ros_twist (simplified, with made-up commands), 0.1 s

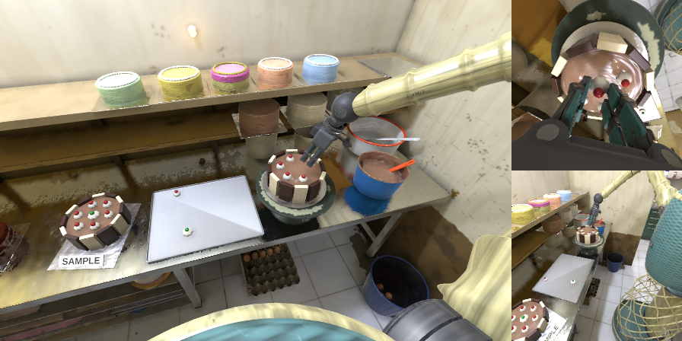R 659 -423 1113, 25 20 -95, -58 82 2, 30. Base. Camera 128 -29 1641, 69 -23 -69, -32 -95 0

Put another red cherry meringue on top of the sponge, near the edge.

twist: {linear: {x: -0.002, y: -0.027, z: -0.004}, angular: {x: 0.02, y: -0.06, z: 0.01}}
gripper: {position: 0.027}
cmd_vel: {linear: {x: 0.000, y: 0.000}, angular: {z: 0.00}}
